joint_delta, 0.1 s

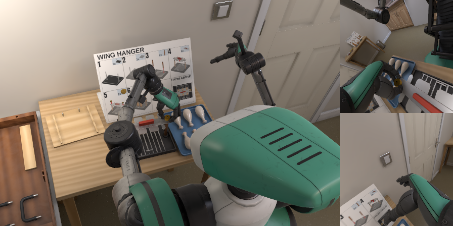R joints 36 28 -9 114 10 -87 89, 595 -271 341, 66 40 -64, 51 -86 0, 96, tips 15 -12 123, 21 106 124, 4 106 125, -13 107 122, -28 104 102. L joints 77 1 -76 36 107 -87 -93, 521 -37 129, 1 0 -100, 57 82 1, 17, tips 17 -31 124, 23 -62 125, 6 -62 125, -10 -42 56, -22 -42 51. Torso joints 358. Base. Camera -262 342 1166, 58 -29 -76, -36 -93 8

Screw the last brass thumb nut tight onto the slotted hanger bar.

R500500501499501501499500i500500500r500500500 L499500500505499505508485t496488497i500503499m500504499r500500500l500500500 B500500500
